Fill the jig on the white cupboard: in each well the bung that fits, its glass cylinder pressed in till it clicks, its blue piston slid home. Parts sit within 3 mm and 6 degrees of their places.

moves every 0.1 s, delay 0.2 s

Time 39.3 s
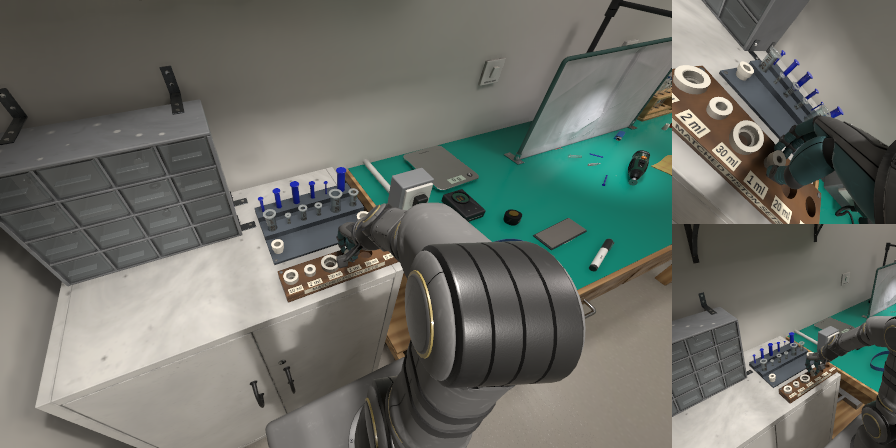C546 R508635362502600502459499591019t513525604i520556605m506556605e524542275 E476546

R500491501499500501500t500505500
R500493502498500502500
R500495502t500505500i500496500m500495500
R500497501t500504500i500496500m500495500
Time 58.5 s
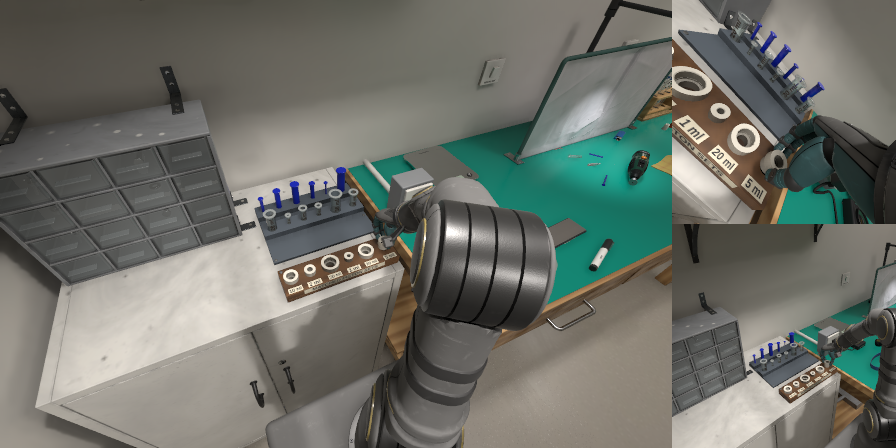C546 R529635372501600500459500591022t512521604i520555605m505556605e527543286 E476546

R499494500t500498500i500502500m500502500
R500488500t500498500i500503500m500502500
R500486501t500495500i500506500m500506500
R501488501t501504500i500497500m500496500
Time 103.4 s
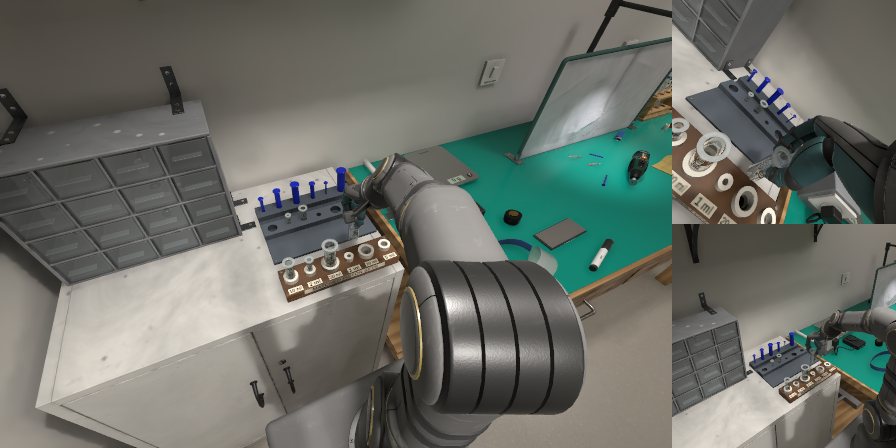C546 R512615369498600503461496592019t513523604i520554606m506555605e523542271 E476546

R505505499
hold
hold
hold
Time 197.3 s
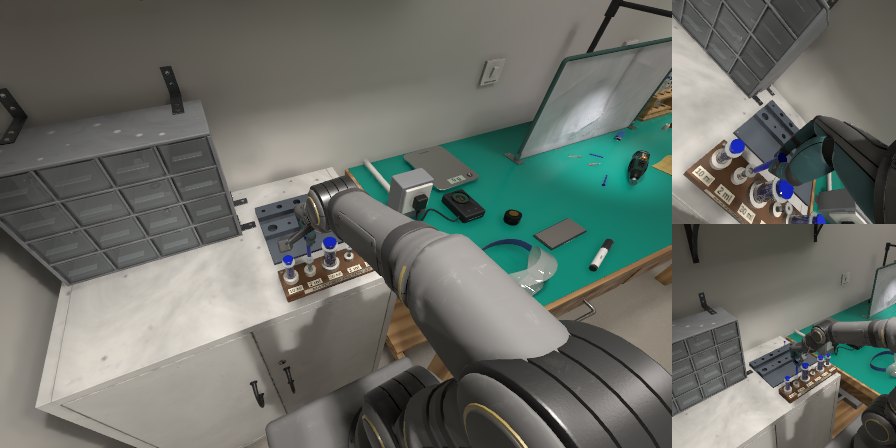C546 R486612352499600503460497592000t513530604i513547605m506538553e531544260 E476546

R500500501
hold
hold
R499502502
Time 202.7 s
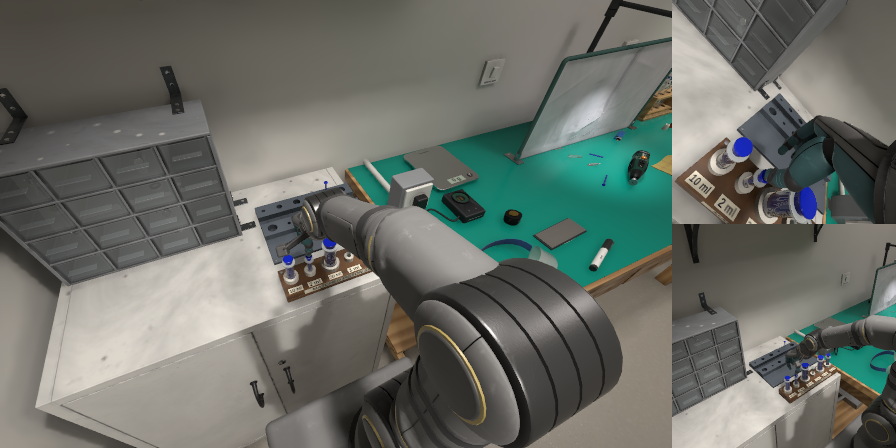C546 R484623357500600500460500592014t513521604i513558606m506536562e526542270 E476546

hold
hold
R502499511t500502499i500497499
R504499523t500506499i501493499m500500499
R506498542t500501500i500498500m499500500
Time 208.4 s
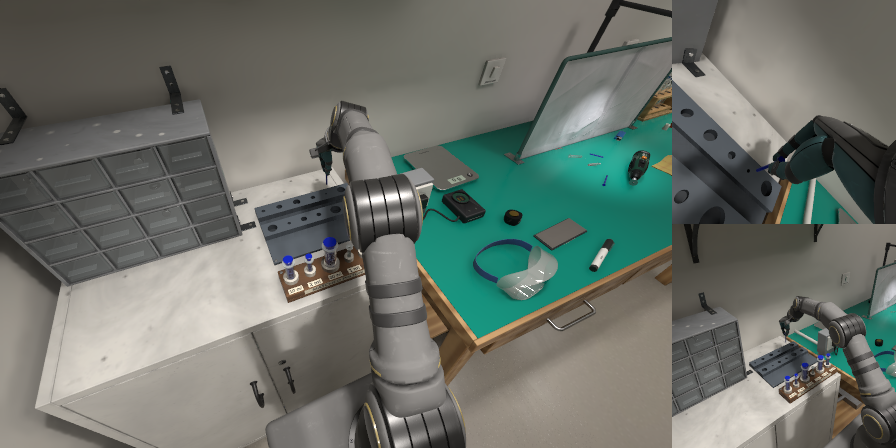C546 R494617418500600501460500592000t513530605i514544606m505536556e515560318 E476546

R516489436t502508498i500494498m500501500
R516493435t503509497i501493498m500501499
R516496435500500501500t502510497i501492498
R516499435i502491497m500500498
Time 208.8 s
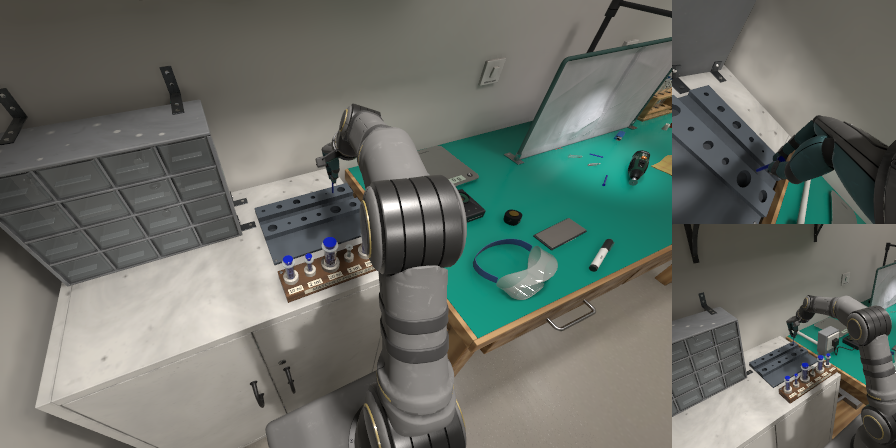C546 R498611399500600502460498592000t513530605i514544606m505537557e519548299 E476546

R516502436m500500498
R515505440m500500498
R513509446
R510511461
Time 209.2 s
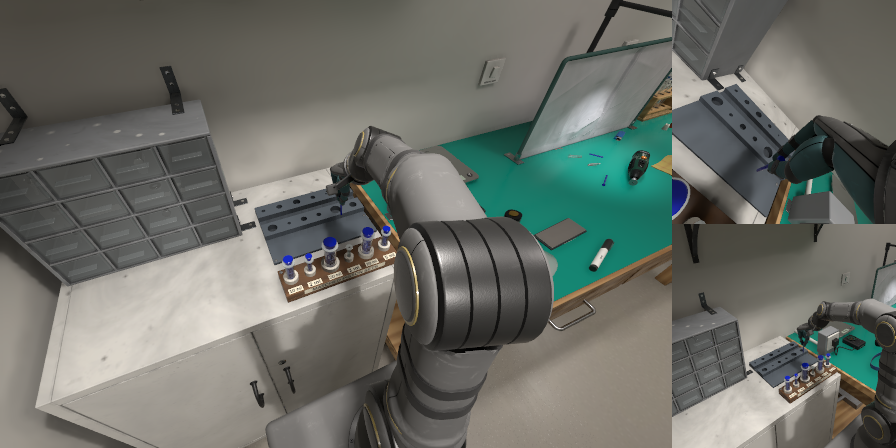C546 R503610381499600503460497592000t514530605i514544606m505537555e524542279 E476546

R507512475
hold
R501505496t501507498i500494498
Rt501505498i500496498m500500501
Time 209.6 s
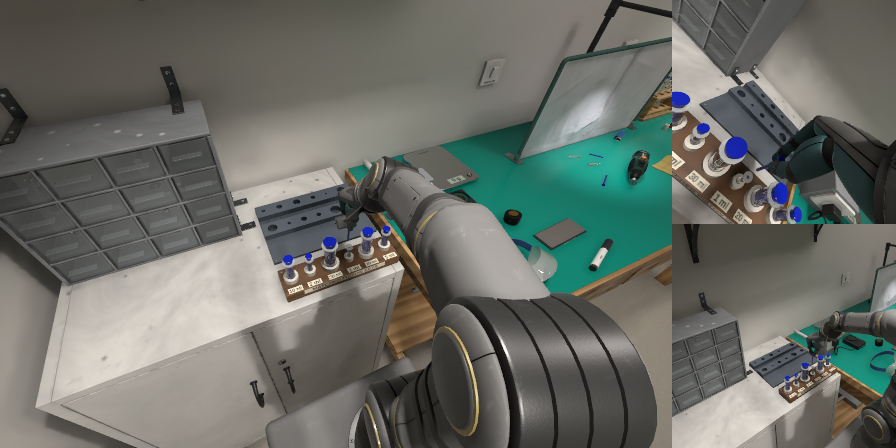C546 R507613363499600503460497592000t514530605i515543606m505537553e528542265 E476546

Rm500500502
Rt501507498m500500503
Ri500497499
hold
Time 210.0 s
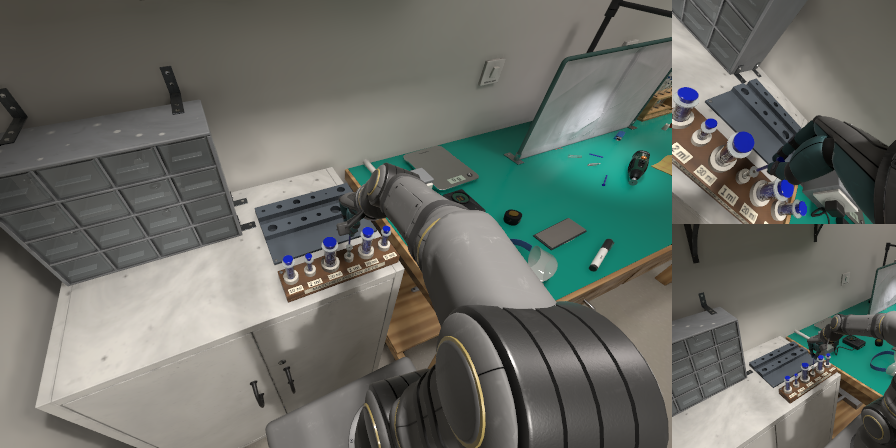C546 R507614362499600502460498592000t513528605i515543605m505537554e528542264 E476546

hold
R501500502
hold
hold
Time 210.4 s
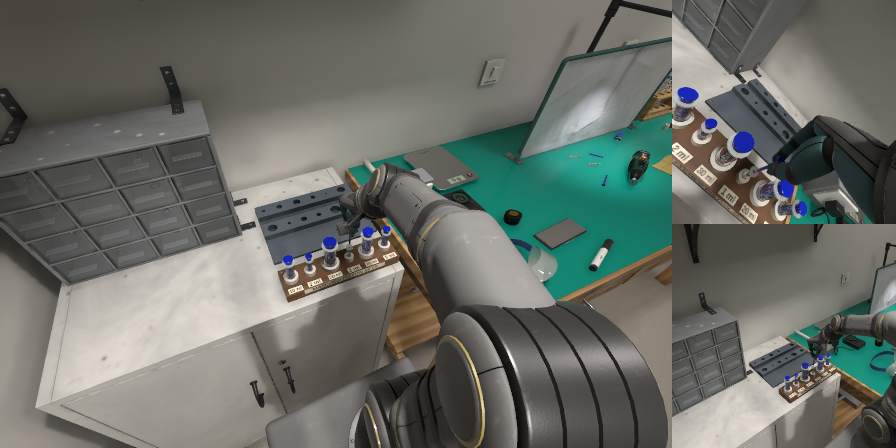C546 R507614362499600502460498592000t513529605i514543605m505537556e528542264 E476546

R500500501
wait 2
R499502503497500500500
R499504506494500499500
R499506506494500499500
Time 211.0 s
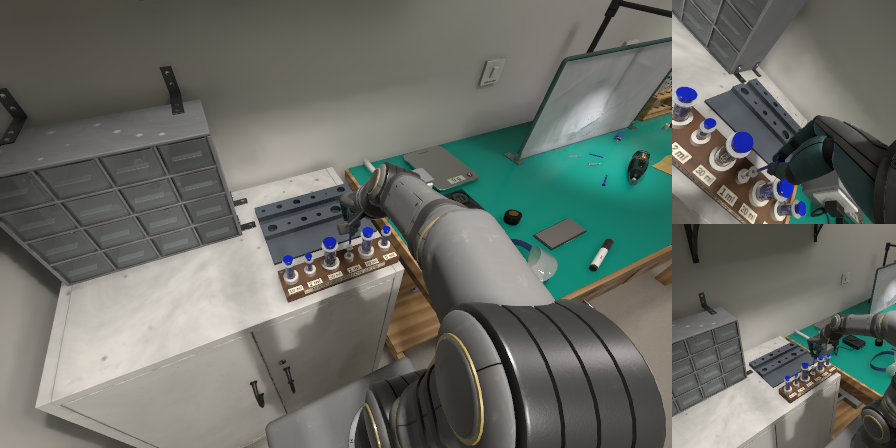C546 R507614362499600502460498592000t514529605i514543605m505537556e528542265 E476546

R500506505
R500506502
R500506501
R500507500
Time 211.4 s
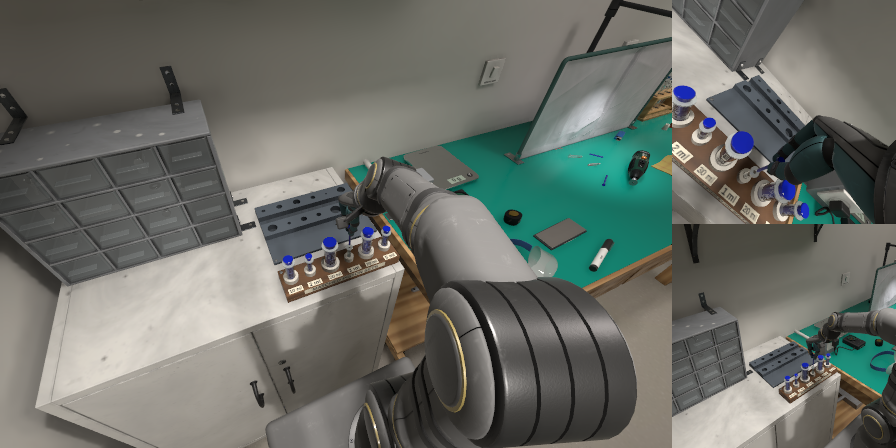C546 R507616363500600496460503592000t514529605i514543605m505537556e527542268 E476546

R500507500
hold
R500503501
hold
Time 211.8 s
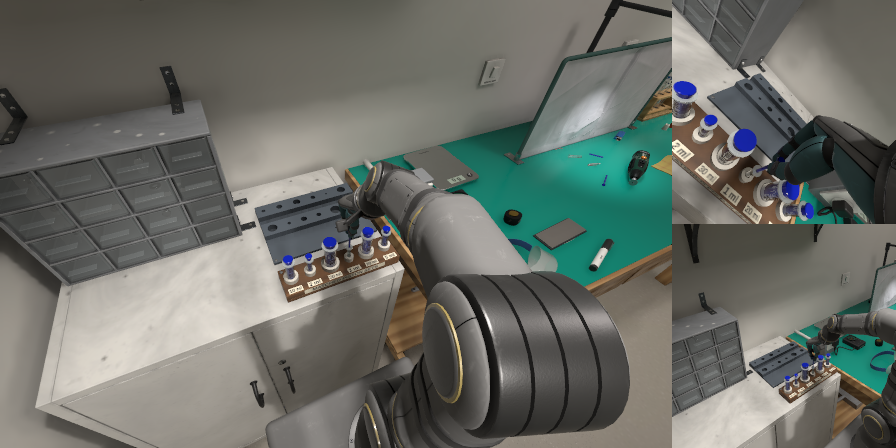C546 R507618363500600496460503592000t514529605i514543605m505537556e527542269 E476546

hold
hold
R500509501
R500517501
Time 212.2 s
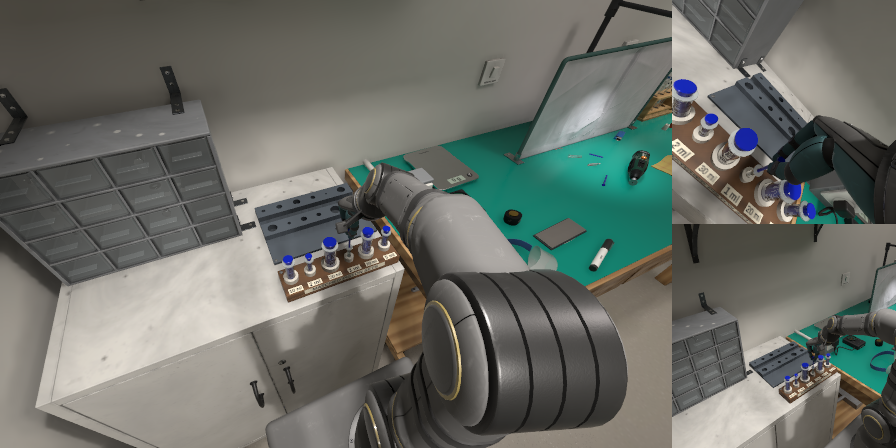C546 R507618363500600496460503592000t514529605i514543605m505537556e526542270 E476546

R500523500t500509498i500496499
R500523501t500507498i500497499
R500517500t500502500i500499500
R500511501t500499500i500501500
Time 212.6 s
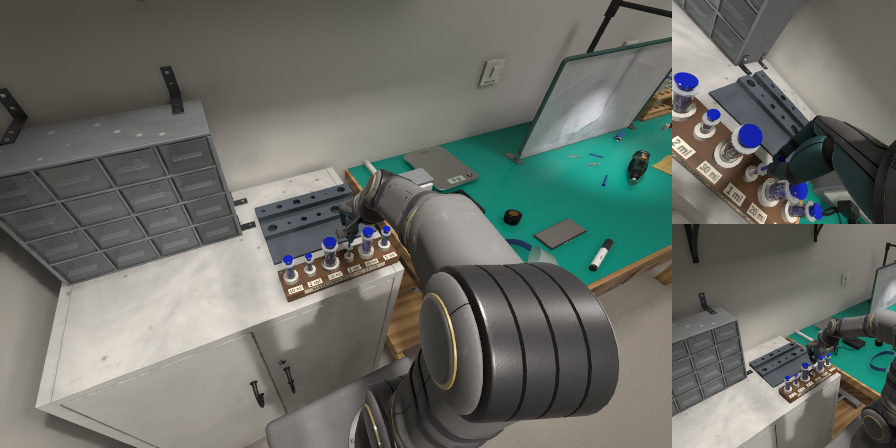C546 R507622363500600496460503592000t513529605i514543605m505537556e526542272 E476546

Rt500498500
Rt500496500i500503501
Rt500496500i499505501
Rt500494500i498511501m500500501
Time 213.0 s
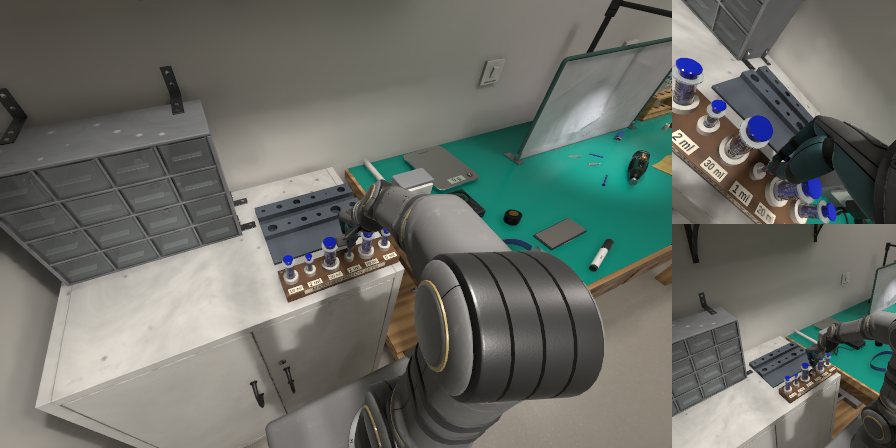C546 R507627363500600496460503592000t513529605i514541605m505537556e526542274 E476546

Rt500492500i499515500m500499503
Rt500495500i499515501m500499504
Rt500499500i500508499m500500504
Ri500502499m500500502
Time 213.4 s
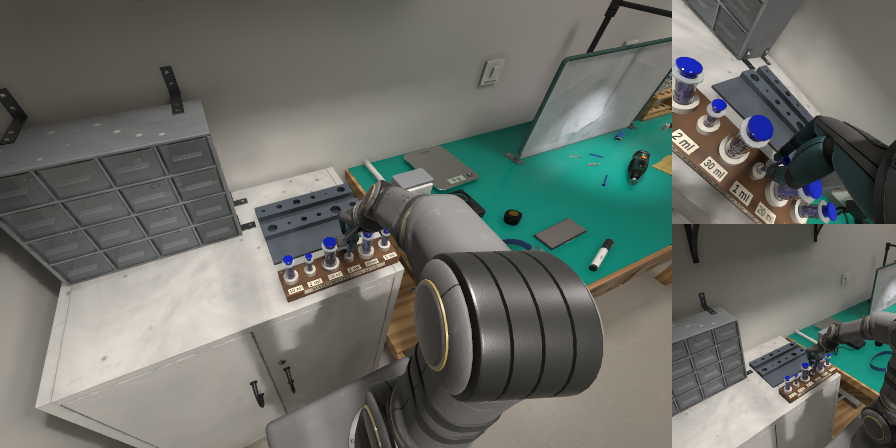C546 R507627363500600496460503592008t513523605i513550607m505537558e526542274 E476546

Rm500500502
R501496500
R501489499
R501480498
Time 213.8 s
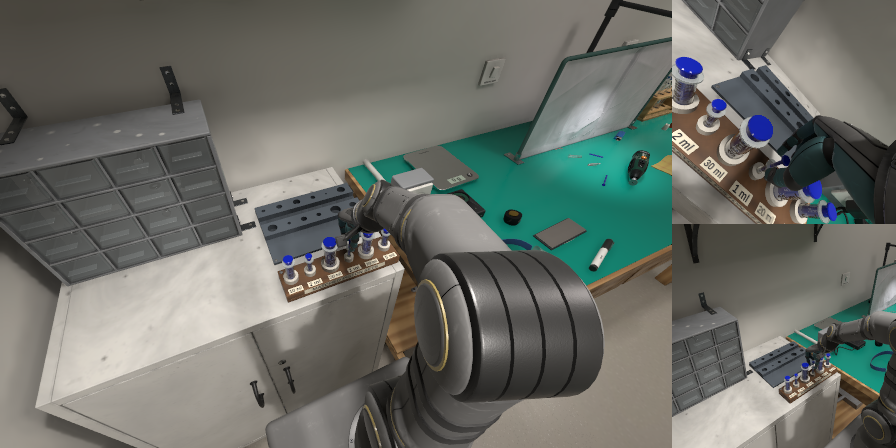C546 R507627363500600496460503592013t513521605i513556606m505537561e526542274 E476546

R501475498
R500476502501500500500
R498484507503500500500
R496493510504500500500
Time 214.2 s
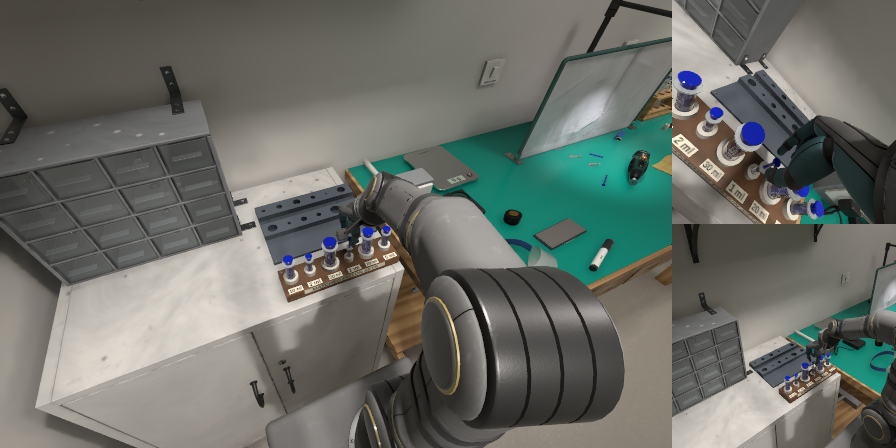C546 R507621362500600497460503592012t513521605i513556606m505536562e526542270 E476546

R495499511
R496502509
R498505506
R499508503
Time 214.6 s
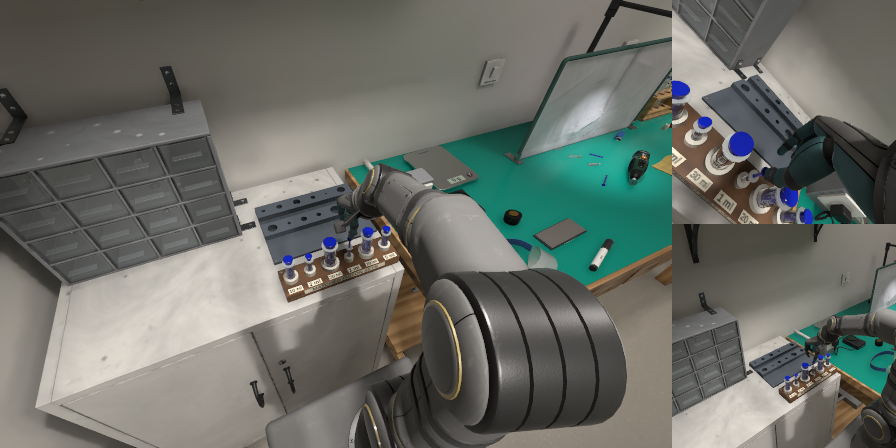C546 R506618365500600500460500592012t513521605i513556606m505536562e526542270 E476546

R500510501
R500511501
R501512500
R501513501
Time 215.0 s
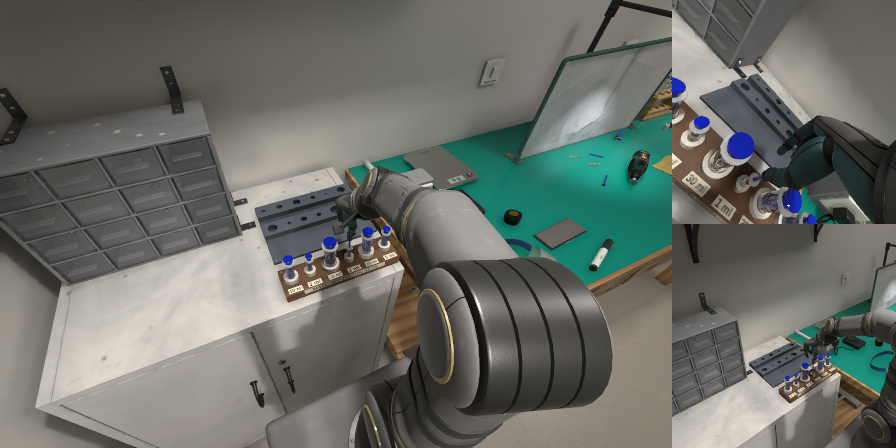C546 R506620366500600500460500592012t513521605i513556606m505536562e526542272 E476546

R501513500t499501500
R500511500
R500508500
R500505500t499500500
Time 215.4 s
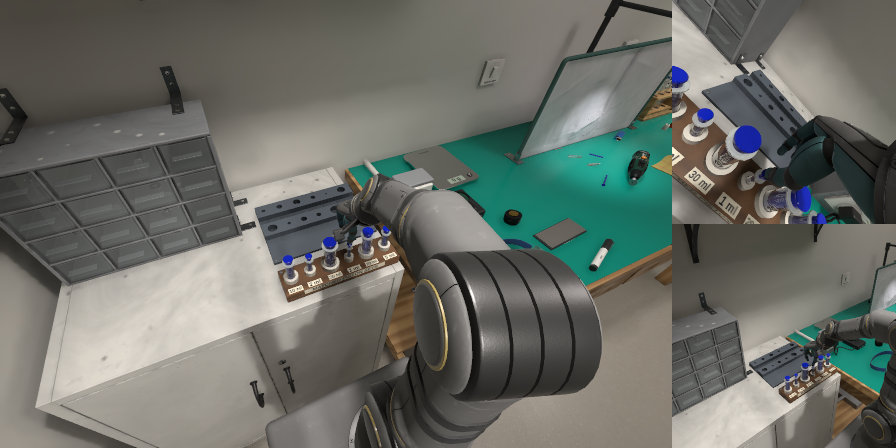C546 R506624366500600500460500592012t513522605i513556606m505536562e526542274 E476546

R499502501
R499497502t499498500
R499491502
R500488501
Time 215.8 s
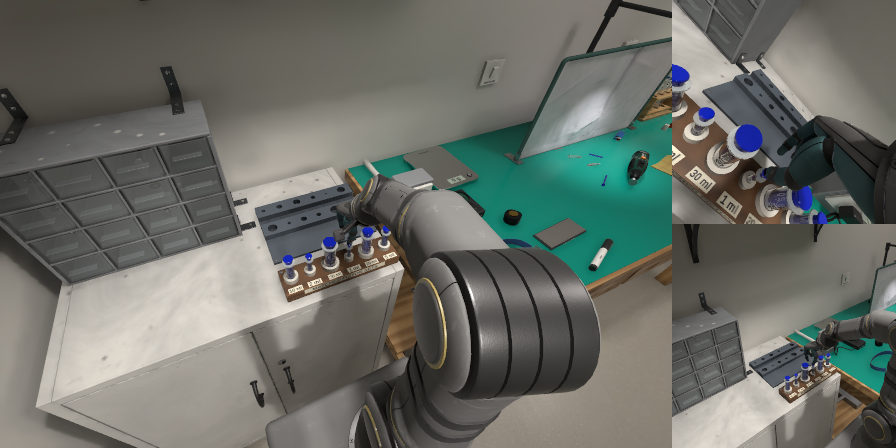C546 R506624366500600500460500592010t513523604i513556606m505536562e526542274 E476546

hold
Rt501500500
hold
hold
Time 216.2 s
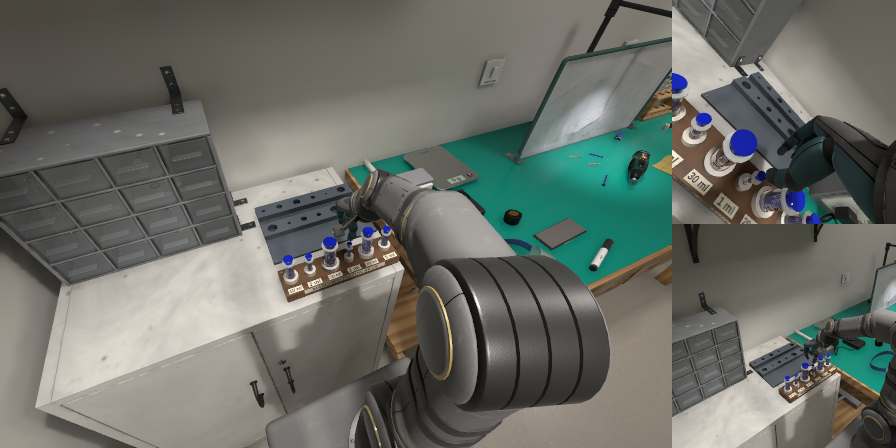C546 R506621366500600500460500592012t512522604i513556606m505536562e526542272 E476546

R499493503t500498500i499503500
R498484506t500492500i500509500
R496469510t500487500i500514500
R494457514t500483500i500516500
R493451515t500483500i500516500
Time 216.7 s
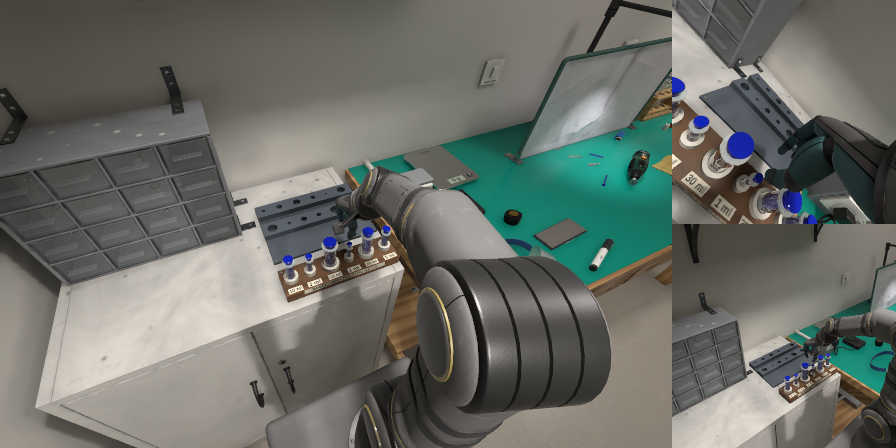C546 R506619367500600500460500592016t513519604i513560606m505536562e526542272 E476546

R494452515
R496463511
R497474508
R498487505
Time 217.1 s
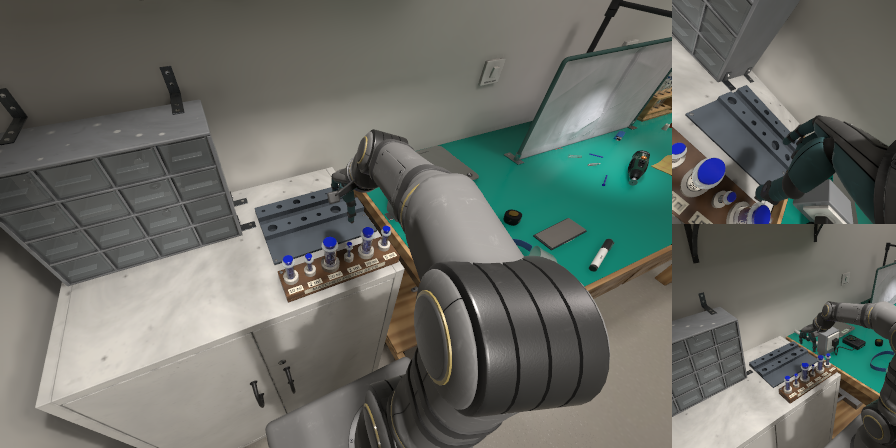C546 R504605371500600500460500592045t513500605i513579606m505536562e526542272 E476546

R499494503
hold
hold
hold
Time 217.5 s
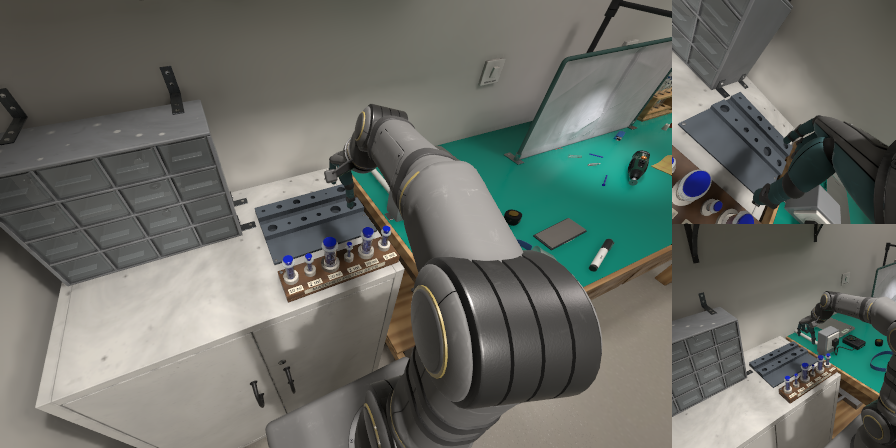C546 R503598373500600500460500592048t513498604i513581606m505536562e525542273 E476546

hold
hold
hold
hold
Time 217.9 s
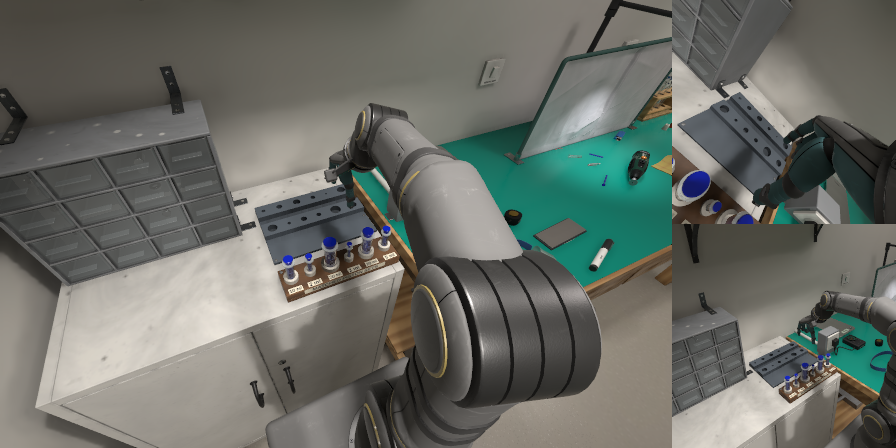C546 R503598373500600500460500592048t513498604i513581606m505536562e525542273 E476546

hold
hold
hold
hold
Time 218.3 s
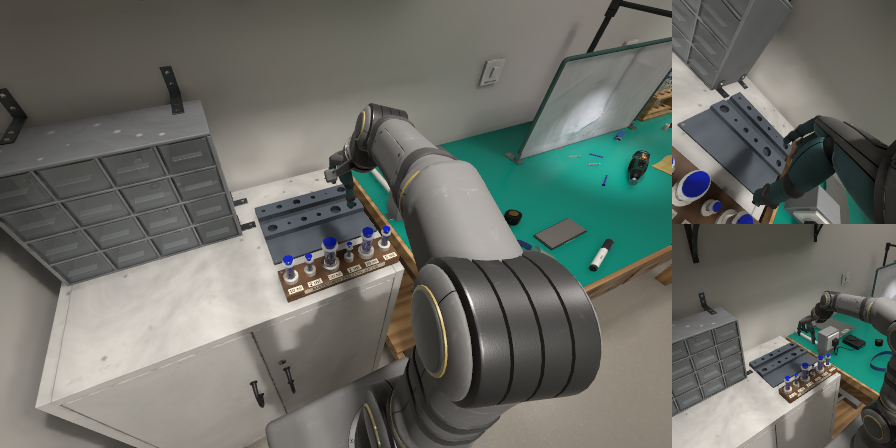C546 R503598373500600500460500592048t513498604i513581606m505536562e525542273 E476546

done
